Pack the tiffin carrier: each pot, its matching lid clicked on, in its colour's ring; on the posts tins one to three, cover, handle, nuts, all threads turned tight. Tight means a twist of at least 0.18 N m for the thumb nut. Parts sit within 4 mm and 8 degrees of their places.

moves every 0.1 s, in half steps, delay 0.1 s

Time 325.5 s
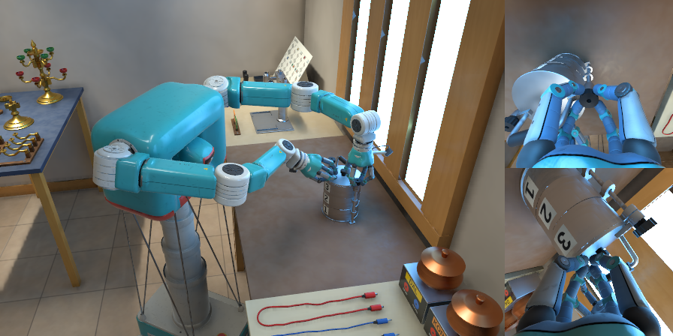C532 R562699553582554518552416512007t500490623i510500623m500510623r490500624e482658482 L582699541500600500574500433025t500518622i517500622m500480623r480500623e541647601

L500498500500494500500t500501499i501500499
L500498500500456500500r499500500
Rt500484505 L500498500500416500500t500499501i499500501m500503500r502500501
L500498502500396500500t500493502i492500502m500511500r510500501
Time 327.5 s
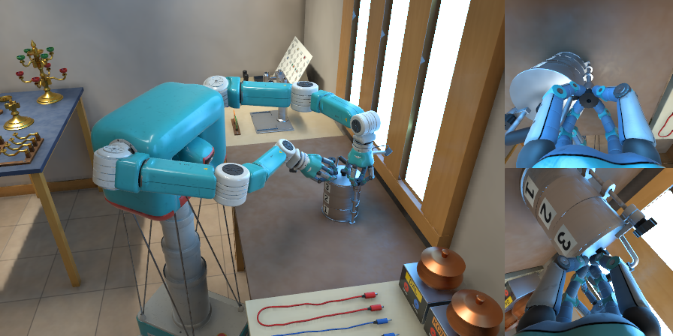C532 R562699553583554518552416512006t500490623i510500623m500510623r490500624e482658482 L582699541500600500577500436018t500515621i515500621m500484622r484500622e541647601

Lt500501500i501500500m500499500r499500500
Lt500502500i502500500m500498500r498500500
Lt500503500i503500500m500497500r498500500
L500498500500494498500r498500500
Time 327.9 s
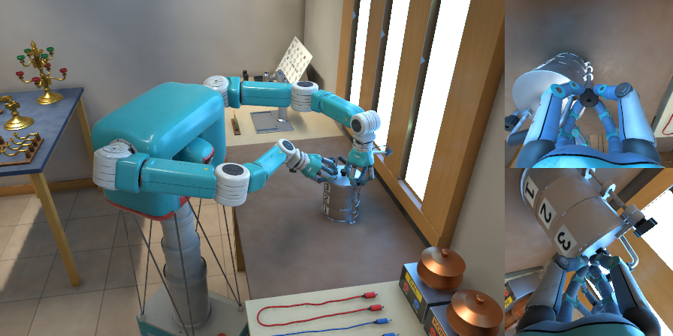C532 R562699553583554518552416512006t500490623i510500623m500510623r490500624e482658482 L582699541500600500574500433024t500518621i518500622m500481622r481500623e541647601

L500498500500456500500
L500496500500416500500t500499502i498500501m500503501r503500501
L500498500500398500500t500492502i492500501m500509501r510500501
L500498500498404500500t500493501i494500501m500508500r508500500e500510502
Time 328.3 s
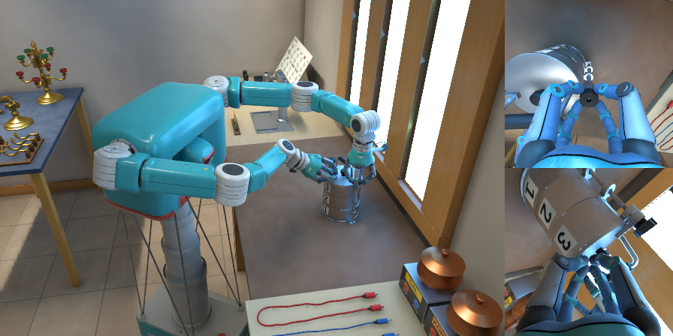C532 R562699553583554518552416512006t500490623i510500623m500510623r490500624e482658482 L582699541500600501592500460026t500519622i519500622m500480623r479500623e541647601

L500498500500440500500t500493495i486500492m500515491r515500491
L500500502500476500500t500483487i471500478m500529478r529500478
Lt500477481i464500468m500536468r536500468
L500496500500506500500m500535470r535500470
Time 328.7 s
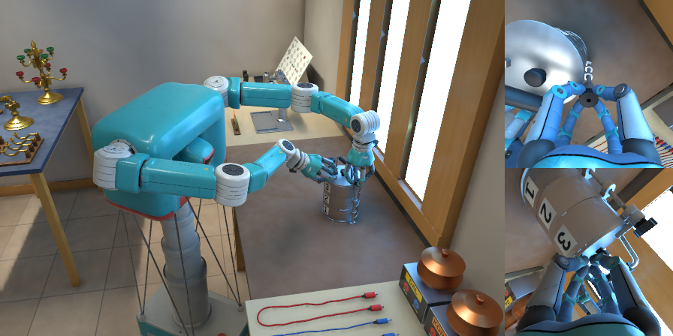C532 R562700553582554518552416512006t500490623i510500623m500510623r490500624e482659482 L582699541500600500600500506019t500516622i516500622m500483622r484500622e541648601

L500496500500542500500i466500471
L500498500500580500500m500535472r534500471
L500498500500598500500
L500500500500592500500t500478485
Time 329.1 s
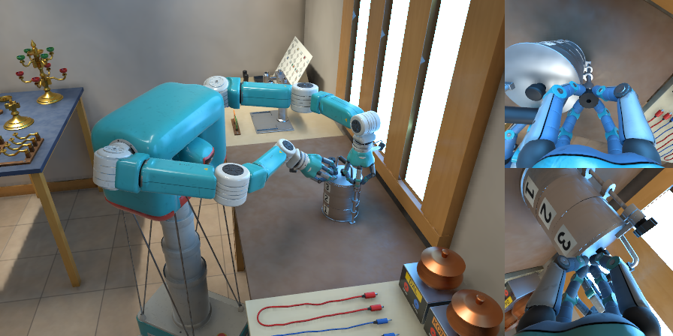C532 R563699553583554518552416512006t500490623i510500623m500510623r490500624e482659482 L582700541500600500594500467018t500515621i516500622m500484622r484500622e541648601

Rt500483506 L500500500500558500500
hold
hold
hold
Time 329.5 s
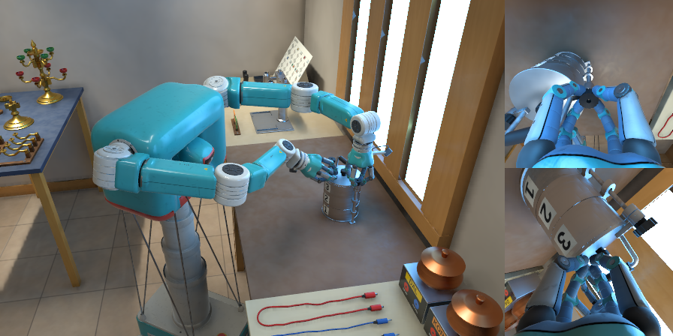C532 R562699553583554518552416512007t500490623i510500623m500510623r490500624e482659482 L582700541500600500578501437018t500515621i516500622m500484622r484500622e541648601

hold
Rt500484505
hold
L502500502
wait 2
L502498502500508498500t500488493i480500488m500520488r520500488
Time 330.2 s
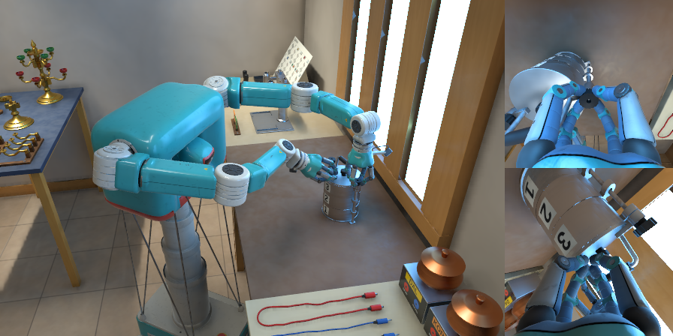C532 R562699553583554518552416512007t500490623i510500623m500510623r490500624e482659482 L582700541500600500578500437018t500515621i515500621m500484622r484500622e541648601

L502496502500512498500t500499500i499500500m500501500r501500500
L502494500500508500500t500501500i501500500m500499500r499500500
Lt500502500i502500500m500498500r498500500
Lt500503499i503500499m500498499r498500499
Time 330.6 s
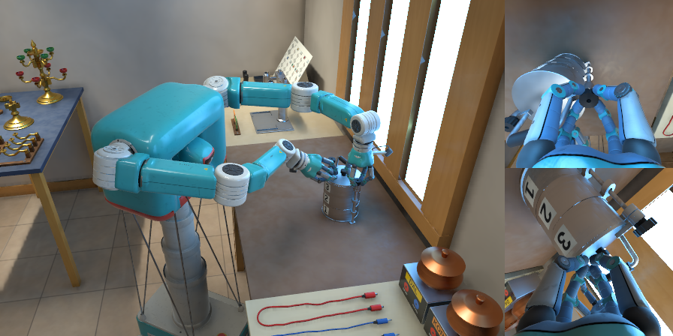C532 R562699553583554518552416512007t500490623i510500623m500510623r490500624e482659482 L582699541500600501574500433023t500517621i518500622m500481623r481500623e541648601

L500498502498494500500
Rt500484505 L500498502498456500500t500501500
L500498500500416500500t500501503i499500502m500502501r502500501
L500498500500396500500t500493502i492500501m500509501r509500501
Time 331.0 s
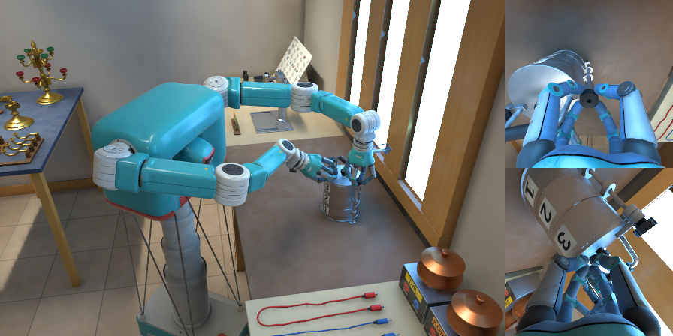C532 R562699553583554517552416512007t500490623i510500623m500510623r490500624e482659482 L582699541500600500587500451027t500520621i520500621m500480622r479500622e541648601

L500498500500402500500t500492502i491500501m500510501r510500501
L500498500500440500500t500500499i497500498m500504498r503500498
L500500500500478500500t500491492i482500487m500521486r519500487
Lt500480484i468500474m500533473r532500474
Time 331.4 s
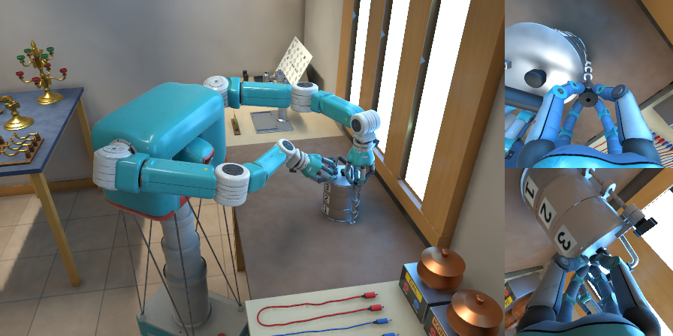C532 R562699553583554517552416512006t500490623i510500623m500510623r490500624e482659482 L582699541500600500600500505023t500517623i518500624m500481624r482500624e541648601

Rt500484505 L500498500500506500500t500476482i465500470m500536469r535500470
L500496500500542500500t500478484i466500472m500535471r534500472
L500496500500580500500t500478485
L500498500500596500500i466500473
